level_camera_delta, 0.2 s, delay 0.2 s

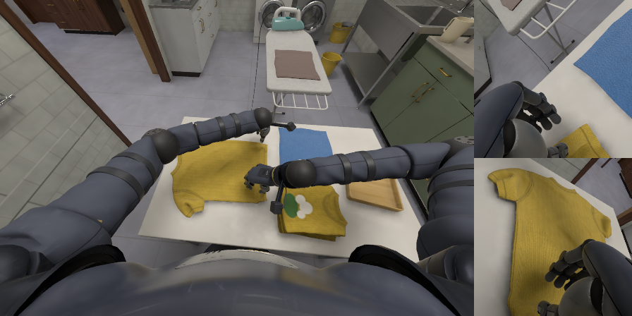R 71 556 222, 4 100 0, -86 4 51, 25, tips 15 27 125, 21 67 125, 4 67 125, -13 67 122, -28 69 110. L 120 559 474, 0 100 -2, -26 -2 -97, 25, tips 15 -27 124, 21 -67 125, 4 -67 125, -13 -67 122, -28 -69 109. Base. Head 0 57. Camera 631, 0 84 54, 100 0 0

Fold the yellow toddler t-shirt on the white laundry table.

R508503501501524501501t500500500i500501500m500501500r500501500l500501500 L502503496496499501501t500500500i500500500m500500500r500499500l500500500 B500500500 E499500
